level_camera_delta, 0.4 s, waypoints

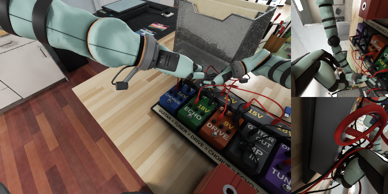R 208 402 403, -68 48 56, -64 0 -77, 0, tips 12 31 89, 15 48 92, 5 38 52. L 95 221 250, 54 65 53, -79 20 58, 12, tips 14 -23 90, 14 -57 91, 5 -37 62. Base. Head 16 38. Camera 481, -5 78 63, 100 6 0

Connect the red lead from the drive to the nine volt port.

R502506501501500500500t506522484i506476480m500500500 L501501501500500500501t500500500i500500500m500500500 B500500500 E499500
